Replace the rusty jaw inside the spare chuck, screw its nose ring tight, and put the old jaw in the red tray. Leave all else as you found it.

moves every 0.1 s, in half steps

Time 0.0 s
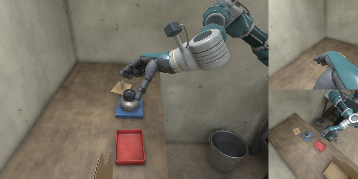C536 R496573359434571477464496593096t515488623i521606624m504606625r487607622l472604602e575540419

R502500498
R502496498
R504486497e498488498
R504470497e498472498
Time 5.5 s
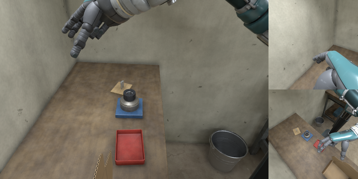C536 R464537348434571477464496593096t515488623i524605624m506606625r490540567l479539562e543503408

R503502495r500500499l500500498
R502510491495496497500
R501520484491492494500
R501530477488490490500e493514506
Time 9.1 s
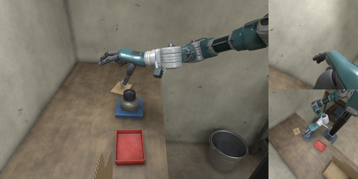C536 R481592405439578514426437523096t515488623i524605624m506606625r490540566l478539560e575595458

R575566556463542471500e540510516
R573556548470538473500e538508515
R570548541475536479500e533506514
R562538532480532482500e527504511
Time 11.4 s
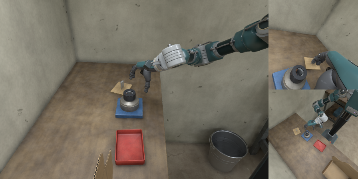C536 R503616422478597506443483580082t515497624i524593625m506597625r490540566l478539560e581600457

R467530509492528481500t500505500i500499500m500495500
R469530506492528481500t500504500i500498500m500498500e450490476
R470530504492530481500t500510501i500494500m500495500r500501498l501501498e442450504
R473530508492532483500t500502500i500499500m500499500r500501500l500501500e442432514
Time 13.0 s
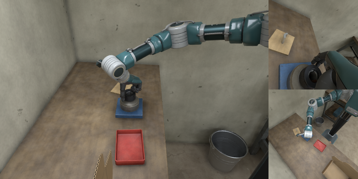C536 R493633425500600500566500575074t515502624i524591625m506591625r490541566l479539560e546568445

hold
hold
R500500498500498500500t500503500i500498500m500497500
Rt500508500i500492500m500492500e495488497
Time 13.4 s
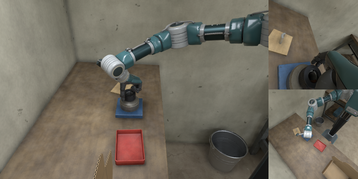C536 R493633425500600500567500574073t515503624i524591625m506591625r490541566l479539560e546569444

R500500498500498500500t500512500i500488500m500488500
R502498498500498500500t500511500i500488500m501488500e496486499
R504498497500496500500t500504500i500499500m500498500e496488499
Rt501515499i499495500m500495499r500500498l500500498e496488499
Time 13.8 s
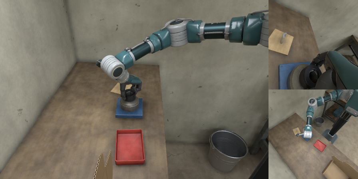C536 R493633425500600500566500575054t515511625i524581626m506580626r490541566l479539560e545566444

Rt501528495i499489499m500489497r500500497
R502498500500498500500t502534492i499484498m500485496l501500497e496488499
Rr500500497
Rt502533492i498481497m500483496r500500497l501501498
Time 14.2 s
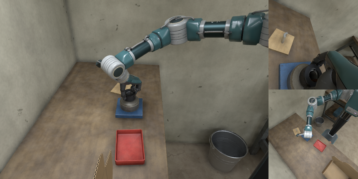C536 R493633425500600500565500576051t516514625i524581626m506580625r490541563l479539557e545564444

R504498499500498500500t501530493i498483497m500484496l501500498
R504498499500490500500t501527494i499484498m500486497r500500497l500500498
R502498500500456502500t500524495i499488498m500488497l500500498
R502498500500420502500t499521496i499490499m500491498r500501497l500500498
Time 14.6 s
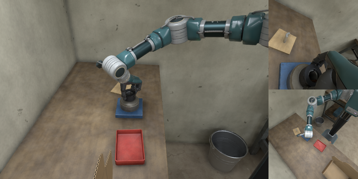C536 R493633425500600499555500583051t519514625i524580626m505579625r490540560l479540554e545563446

R502498500500396500500t495518497l500501498e527472543
R502498500500386500500t496517497i499492499m501493498r500501498l500501498
R504498499500384500500t497517498m501493499r499501498
R504498499500384500500l500501499
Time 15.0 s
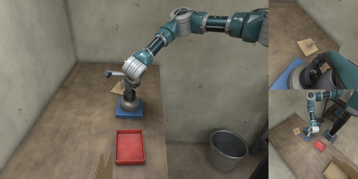C536 R492633425500600500481500598052t516513624i524579625m505579625r490542557l479541552e553558456

R504498499500384500500t498520497i499492499m501492499r499501499l500501499
R504500499498384500500t499522496i499491499m501491498r500501499e575476566
R504500499498384500500
R504498499498386500500
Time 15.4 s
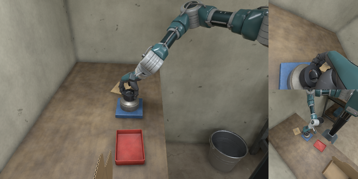C536 R493633425501600500415500553051t516513624i525580625m506579625r490542556l478542551e566553469

R504498499498394500500r500501500e566480542
R504500499498402500500i498490499
R504500499498416500500
R504498499498432500500
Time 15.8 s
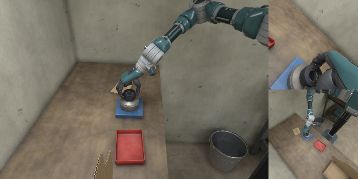C536 R493633425500600501401501485051t516514624i525580625m506580625r490543556l478542551e576550475

R502498500498446500500
R502500500498450500500
R502498500498452500500
R502498500500450500500
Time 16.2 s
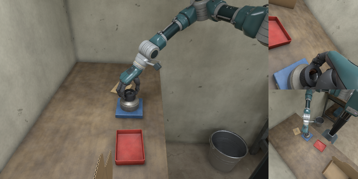C536 R493633425500600500413500450051t515514624i525581625m506581625r490543556l478542551e576547475

R500498500500448500500
R502498500500446498500e497544496
R502498498500446498500
R502498500498438500500
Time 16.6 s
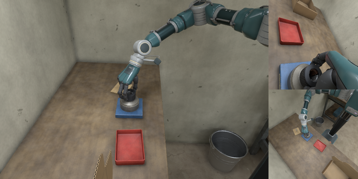C536 R493633425500600501438501422051t515514624i525581625m506581625r490543556l478542551e576553475

R502498498498420500500
R502498498500404500500e434528458
R500498498500392498500i498488499m500488498
R500498498500386498500
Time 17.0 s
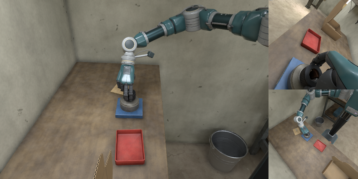C536 R493633425500600500498500400051t515514624i525581626m506581625r490543556l478542551e565559467

R502498498500384500500e410514418
R502496498500384500500
R502496498500384500500
R501498496502384500500e431500412
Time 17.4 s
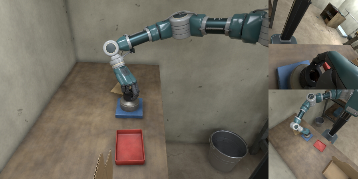C536 R493633425499600499572500431051t515514624i525581626m506581625r490543556l478542551e549561451

R503496495502384500500
R503496495502398500500
R504496497502440498500t500519497i498489498
R504496497502478500500
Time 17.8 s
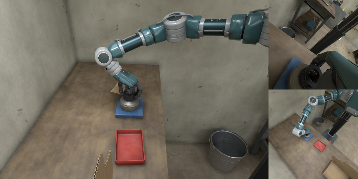C536 R493633425500600499600500490051t515513624i524580626m506580625r490543556l478542551e542560441

Ri498490498m501490497
hold
Rt500513499i499494500m501494499
R502498498t500503500i500499500m500498500
R502498498500502500500t500499500i500501500m500501500
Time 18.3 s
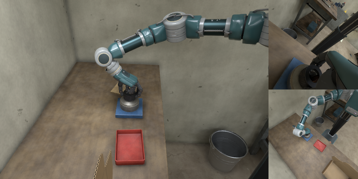C536 R493633425500600500600500492053t515513624i524580626m506580625r490543556l478542551e542560441

Rt500499500i500501500m500501500
R504498497500516500500t500498500i500502500m500502500
R504498497500554500500t500498500i500502500m500502500e507506513
R504500499500592500500t500496500i499504500m500504500r500499502l500499501
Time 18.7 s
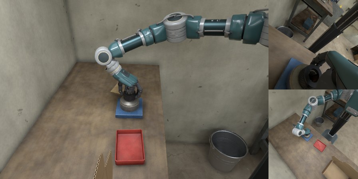C536 R493633425500600500597500475057t515510624i525583625m506583625r490543556l478542551e543560442

R504500501502610500500t500497500i499503500r500500504l500500503
R504498499500614500500t500498500r500499504l500499504e553502571
R504496497500616500500m501500500r500497504
R504498497500616500500r500497504l501498505
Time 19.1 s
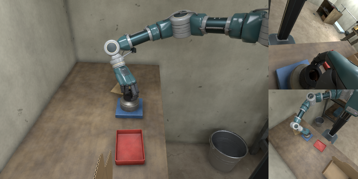C536 R493633425500600501550500413063t515508624i524585625m506586625r490542560l478541555e553560456

R504500497500616500500t500501500r500499504e585490578
R502498498500616502500r500500504
R504496497500612502500r500500502l500500502
R504498497500604502500r500500502e562468542
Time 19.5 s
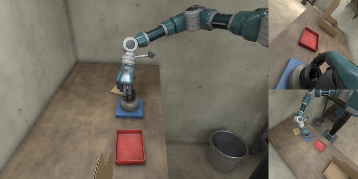C536 R493633426501600501471501404062t515508624i524585625m507585625r490540565l479539559e570557471

R504498497498586502500
R502498498498566502500
R504500497500556502500e514474509
R504498497500554500500
